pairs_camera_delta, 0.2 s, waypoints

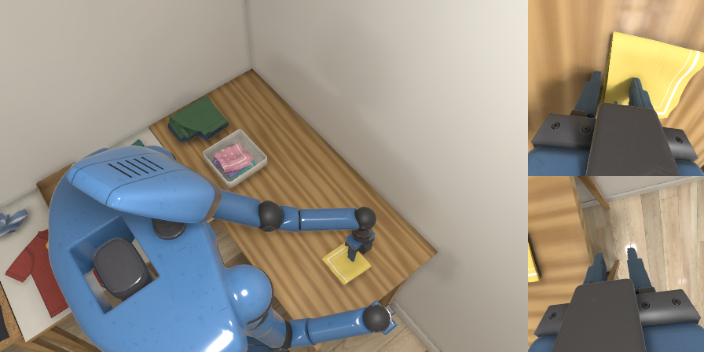R 398 468 1478, 33 27 90, 58 70 -42, 34. L 342 286 1639, 4 65 76, -82 45 -34, 43. Base. Camera 2378, -5 -52 -85

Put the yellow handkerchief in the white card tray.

R: position x=+1 y=+0 z=+1 rotation rx=+0.0 ry=-0.1 rz=+0.0 | L: position x=-1 y=+3 z=+3 rotation rx=+0.0 ry=+0.3 rz=+0.4 grip=-23 | base forward=+0 left=+0 turn_left=+0.0
